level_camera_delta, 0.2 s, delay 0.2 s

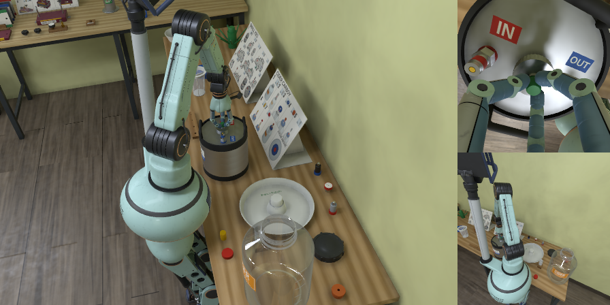R -99 1207 1506, 0 100 1, -8 1 -100, 12, tips 0 -14 146, 13 3 146, -9 11 146. Base. Camera 1460, -4 67 74, 100 6 0

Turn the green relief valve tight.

R500499500500501500507t500495500i504502500m496502500
